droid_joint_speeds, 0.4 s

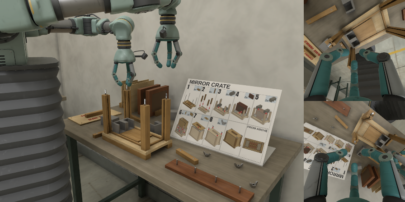R joints 100 17 -93 68 -119 114 84, 596 -93 1160, 0 0 -100, -34 94 0, 41, tips 0 -28 146, 25 14 146, -25 14 147. L joints 92 24 -93 103 -123 105 -25, 479 73 1068, 0 0 -100, 34 -94 0, 29, tips 0 22 147, 20 -11 147, -19 -11 146. Torso joints 487. Base. Camera 132 -901 1261, 42 87 -26, 90 -44 -1

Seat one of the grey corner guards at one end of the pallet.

[0.01, 0.00, 0.00, -0.01, 0.00, 0.00, -0.01, 0.71, 0.000, 0.000, 0.000, 0.000, 0.000, 0.000, 0.000, 0.000, 0.000, -0.08, 0.29, -0.08, -0.11, -0.03, -0.14, -0.49, 0.80, 0.000, 0.000, 0.000, 0.000, 0.000, 0.000, 0.000, 0.000, 0.000, -0.004, 0.000, 0.000, 0.000]
